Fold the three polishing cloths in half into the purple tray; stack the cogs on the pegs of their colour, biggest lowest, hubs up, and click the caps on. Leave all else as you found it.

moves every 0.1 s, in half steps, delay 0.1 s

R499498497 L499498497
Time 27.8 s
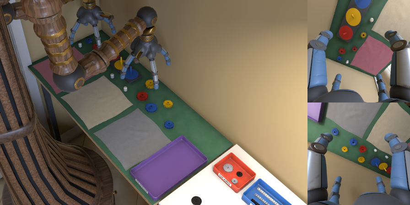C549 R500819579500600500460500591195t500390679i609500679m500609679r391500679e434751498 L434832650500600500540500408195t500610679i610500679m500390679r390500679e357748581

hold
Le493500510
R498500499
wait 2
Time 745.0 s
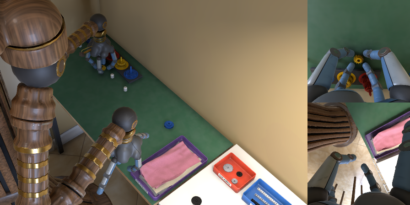C549 R481829462497600504583505445028t500476679i646500657m500524679r354500658e425767373 L444873638500600500400500508045t500532679i532500679m500468679r468500679e391784551

L501500498t500494500i494500500m500505500r505500500
Lt500495500i494500500m500505500r505500500
Lt500495500i494500500m500505500r505500500
Lt500495500i494500500m500505500r505500500
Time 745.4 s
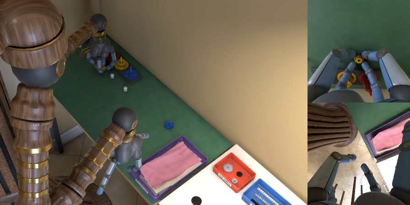C549 R481829462497600504583505445028t500476679i646500657m500524679r354500658e425767373 L444873638500600500400500508033t500526679i527500679m500473679r473500679e391784551

L497502501t500495500i493500499m500506500r506500500
Lt500500499i493500499m500501499r501500499
Lt500497498i494500497m500505497r505500497
Lt500493496i491500495m499510495r509500495
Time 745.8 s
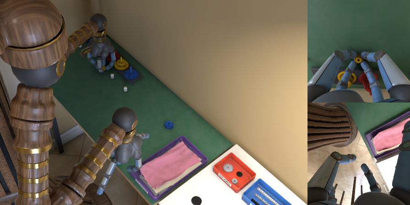C549 R481829462497600504583505445028t500476679i646500657m500524679r354500658e425767373 L444872638500600500400500508027t500523680i524500680m500476680r476500680e391784551

Lt500492496i490500494m500511495r511500495
Lt500493497
hold
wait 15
L497486501
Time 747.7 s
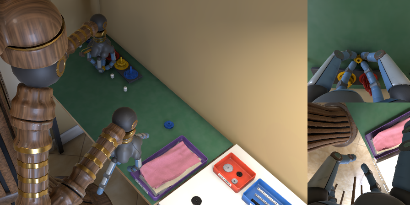C549 R481829462497600504583505445028t500476679i646500657m500524679r354500658e425767373 L444873638500600500400500508026t500522679i523500679m500476679r477500679e391784551

L499470502
L500456500
L501448498
L509446500
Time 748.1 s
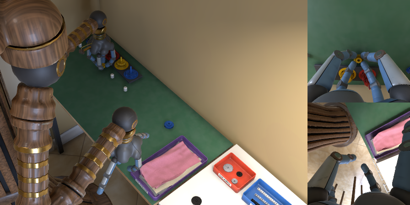C549 R481829462497600504583505445028t500476679i646500657m500524679r354500658e425767373 L444867638500600500400500508026t500522679i523500679m500477679r477500679e391784550

L514448502
L522452506
L528458507
L534468507
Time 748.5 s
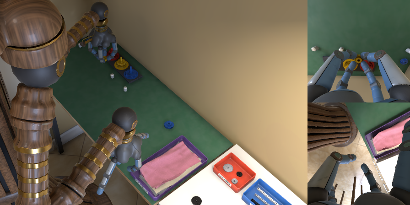C549 R481829462497600504583505445028t500476679i646500657m500524679r354500658e425767373 L448855639500600500400500508026t500522679i523500679m500477679r477500679e391784551

L542480509
L548490512500500500500
L550496511e507492550
L549498508
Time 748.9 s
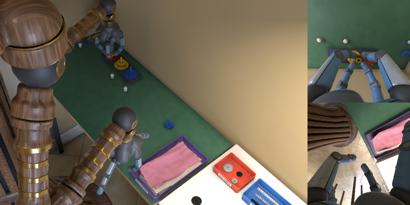C549 R481829462497600504583505445028t500476679i646500657m500524679r354500658e425767373 L457851641500600500400500508026t500522679i523500679m500477679r477500679e393783559

L540500510
L533498505
L521498503
L508502502
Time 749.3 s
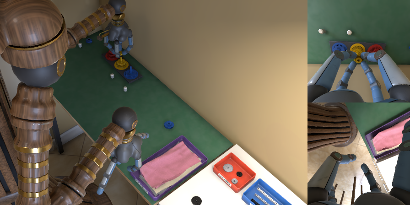C549 R481829462497600504583505445028t500476679i646500657m500524679r354500658e425767373 L467851643500600500400500508026t500522679i523500679m500477679r477500679e395782568

L501506498
hold
hold
hold
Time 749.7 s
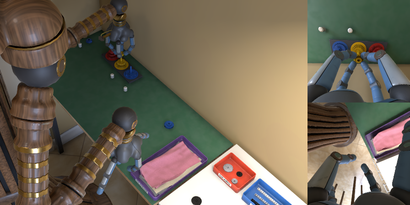C549 R481829462497600504583505445028t500476679i646500657m500524679r354500658e425767373 L468852643500600500400500508026t500522679i523500679m500477679r477500679e395781569

hold
L499500497i491500496m499510495
L500500496
hold
L498502499
L498508499
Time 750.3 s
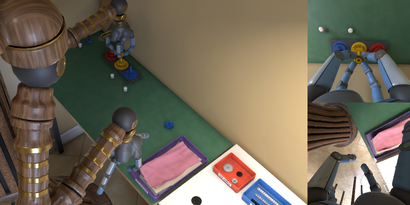C549 R481829462497600504583505445028t500476679i646500657m500524679r354500658e425767373 L468852643500600500400500508026t500522679i523500679m500477679r477500679e395781568

L498510499
L498508499
L498508499
L498508499
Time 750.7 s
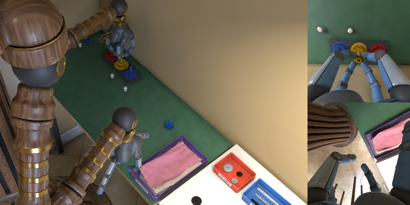C549 R481829462497600504583505445028t500476679i646500657m500524679r354500658e425767373 L468854643500600500400500508026t500522679i523500679m500477679r477500679e395781569

L498508499
L498508499
L498508499
L498508499
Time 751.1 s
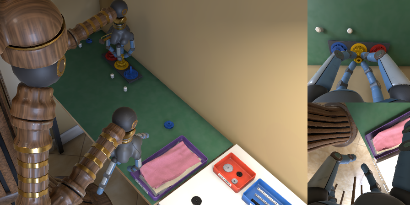C549 R481829462497600504583505445028t500476679i646500657m500524679r354500658e425767373 L468856643500600500400500508026t500522679i523500679m500477679r477500679e395781569

L498508499
L498508499
L498510499
L499510497
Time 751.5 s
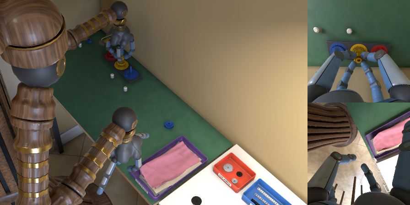C549 R481829462497600504583505445028t500476679i646500657m500524679r354500658e425767373 L468858643500600500400500508026t500522679i523500679m500477679r477500679e396781569

L499508497
L498508499
L498508499
L498508499
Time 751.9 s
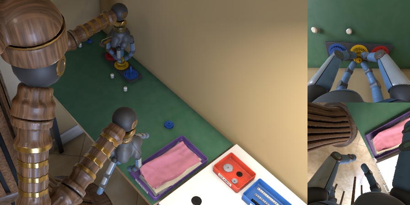C549 R481829462497600504583505445028t500476679i646500657m500524679r354500658e425767373 L468861643500600500400500508026t500522679i523500679m500477679r477500679e396781569

L498506499
hold
hold
hold
